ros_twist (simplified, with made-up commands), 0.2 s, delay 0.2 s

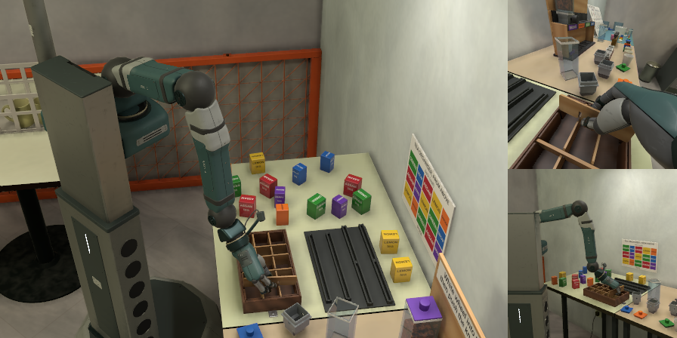R 65 -553 60, 45 -28 -85, -66 -75 -10, 0, tips 19 40 124, 21 54 125, 4 53 124. Base. Camera -827 -1346 1356, 58 55 -60, 68 -73 -2

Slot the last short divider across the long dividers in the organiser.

twist: {linear: {x: 0.001, y: 0.001, z: -0.002}, angular: {x: 0.00, y: 0.00, z: 0.00}}
gripper: {position: 0.000}
thumb: {thumb_x: 0.007, thumb_y: 0.001, thumb_z: 0.004}
index: {index_x: 0.002, index_y: -0.006, index_z: 0.003}
middle: {middle_x: -0.001, middle_y: 0.007, middle_z: 0.007}
cmd_vel: {linear: {x: 0.000, y: 0.000}, angular: {z: 0.00}}
